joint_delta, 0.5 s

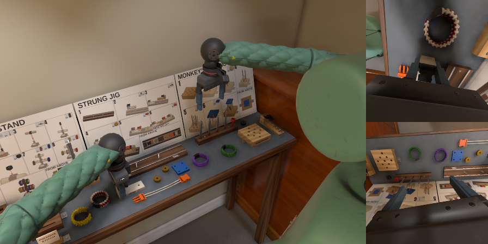R joints 82 61 -76 111 -92 98 -131, 723 -354 246, 0 0 -100, 0 100 0, 110. L joints 73 34 -88 101 -106 86 -33, 755 69 26, 0 1 -100, 98 -18 0, 36. Torso joints 696. Camera 25 376 871, 62 -52 -58, -65 -76 -2

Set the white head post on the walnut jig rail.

L509502505506509510502489
